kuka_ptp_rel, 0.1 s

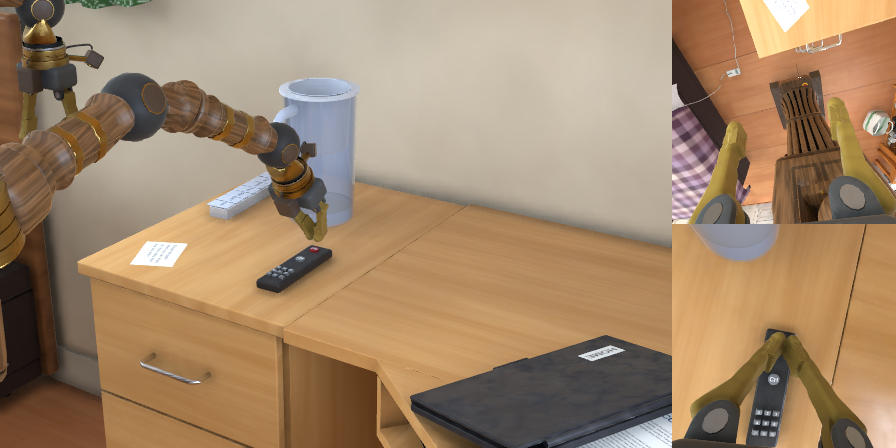R joints 105 -9 -23 48 39 -33 -20, 728 -243 833, 49 0 -87, 0 -100 0, 0. L joints 155 -4 31 95 -12 -60 36, 429 44 1029, 0 0 -100, 0 -100 0, 100. Torso joints 318. Camera -717 -1245 1571, 77 51 -38, 55 -83 -1

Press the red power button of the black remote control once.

R: PTP_REL {A1 -0.82, A2 0.13, A3 -0.19, A4 -1.02, A5 -0.14, A6 -0.12, A7 0.39}
R: GRIP(0.2)
